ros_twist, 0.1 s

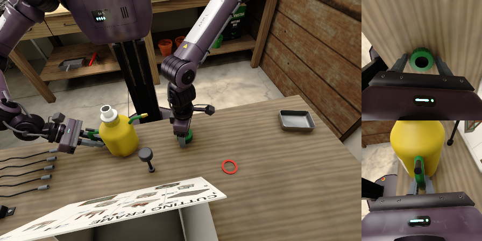R 457 -127 824, 2 79 -61, 100 -3 0, 16. L 478 179 796, 0 0 -100, 93 -38 0, 76. Base. Camera 891 125 1375, -64 7 -76, 18 98 -6

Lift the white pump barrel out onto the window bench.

right_twist: {linear: {x: 0.000, y: 0.000, z: 0.000}, angular: {x: 0.00, y: 0.00, z: 0.00}}
right_gripper: {position: 0.000}
left_twist: {linear: {x: 0.000, y: -0.002, z: 0.010}, angular: {x: 0.00, y: 0.00, z: 0.00}}
left_gripper: {position: 0.075}
cmd_vel: {linear: {x: 0.000, y: 0.000}, angular: {z: 0.00}}
